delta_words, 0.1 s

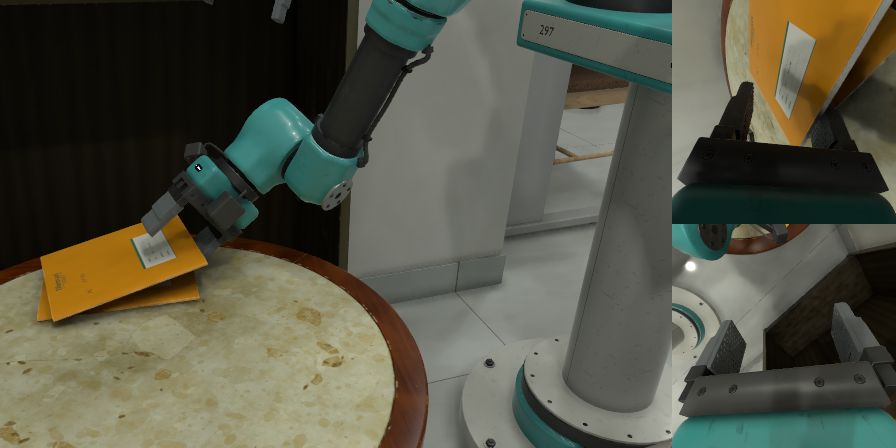R -125 140 947, -24 93 -27, -96 -20 18, 94. L -196 397 728, -71 60 -37, 54 80 27, 60. Camera 973, 1 45 89, 100 -3 0

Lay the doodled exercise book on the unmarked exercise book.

L right 7 down 6 away 5 tipaway 3 tipright 6 close 1
